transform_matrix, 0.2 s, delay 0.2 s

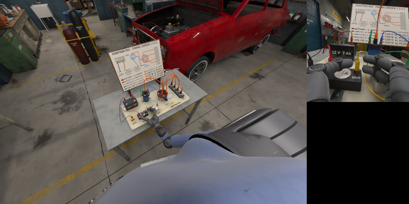R 644 -202 900, 99 14 4, 14 -99 2, 23, tips 0 -24 159, 15 22 160, -15 22 160. Base. Camera 121 -39 1723, 56 -26 -79, -43 -90 0
matrix: -0.043 0.138 0.990 0.644 0.013 -0.990 0.139 -0.202 0.999 0.019 0.041 0.900; gripper: 0.023; thumb: 0.000 -0.024 0.159; index: 0.015 0.022 0.160; middle: -0.015 0.022 0.160
base: 0.000 0.000 0.000

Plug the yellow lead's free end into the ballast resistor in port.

matrix: 0.027 0.209 0.978 0.601 0.043 -0.977 0.208 -0.225 0.999 0.037 -0.036 0.926
